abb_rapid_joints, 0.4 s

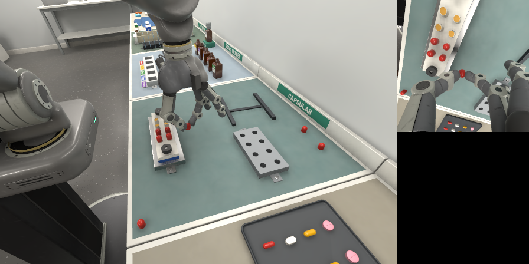R joints 87 37 96 129 -64 74 -8, 432 -57 91, 1 -1 -100, 94 35 0, 8, tips 0 -18 175, 30 94 176, 0 13 177, -30 98 175. Torso joints 664. Base. Camera 361 -472 407, 18 74 -65, 96 -28 -6
MoveAbsJ [87.2,36.8,95.6,129.1,-63.5,73.9,-8.4], vmax, fine, tool0;
g_MoveTo 8.3;
Set_thumb [0.0,-18.1,175.4];
Set_index [30.3,94.3,176.3];
Set_middle [0.0,13.4,177.3];
Set_ring [-30.3,98.3,175.3];
Set_torso [664.1];
Set_base [0.0,0.0,0.0];

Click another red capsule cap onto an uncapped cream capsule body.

MoveAbsJ [92.9,39.6,110.5,140.2,-63.0,74.9,-15.4], vmax, fine, tool0;
g_MoveTo 0.0;
Set_thumb [0.0,-10.0,172.6];
Set_index [30.3,95.0,176.5];
Set_middle [0.0,0.7,172.2];
Set_ring [-30.3,97.8,175.5];
Set_torso [665.1];
